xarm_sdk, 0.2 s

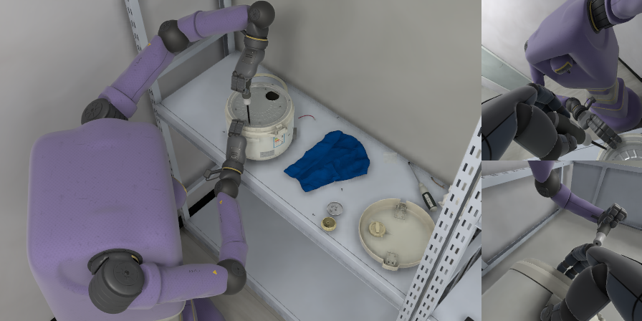R 439 264 145, 46 82 -34, 16 30 94, 52, tips 17 7 106, 26 75 106, 7 75 106. L 463 252 353, 5 4 -100, 62 78 6, 21, tips 17 -21 105, 26 -58 106, 7 -58 106. Camera 282 -862 1445, 8 61 -79, 98 -20 -6
right.set_servo_cartesian([439.1, 263.9, 145.1, 109.7, 0.6, 150.9])
right.set_gripper_position(540)
right.move_thumb(16.9, 6.6, 105.8)
right.move_index(26.3, 74.6, 106.4)
right.move_middle(7.2, 74.7, 106.4)
left.set_servo_cartesian([463.1, 252.2, 353.2, 176.4, 0.7, 141.6])
left.set_gripper_position(219)
left.move_thumb(16.6, -20.8, 105.5)
left.move_index(26.3, -57.7, 106.3)
left.move_middle(7.2, -57.7, 106.3)

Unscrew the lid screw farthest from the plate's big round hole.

right.set_servo_cartesian([439.7, 264.4, 145.2, 109.5, 0.6, 150.8])
right.set_gripper_position(387)
right.move_thumb(18.9, 34.9, 101.0)
right.move_index(26.3, 54.6, 102.8)
right.move_middle(7.2, 64.7, 104.8)
left.set_servo_cartesian([464.1, 252.6, 350.8, 176.4, 0.7, 141.6])
left.set_gripper_position(65)
left.move_thumb(21.1, -56.9, 89.4)
left.move_index(26.3, -33.5, 94.6)
left.move_middle(7.2, -45.3, 102.0)
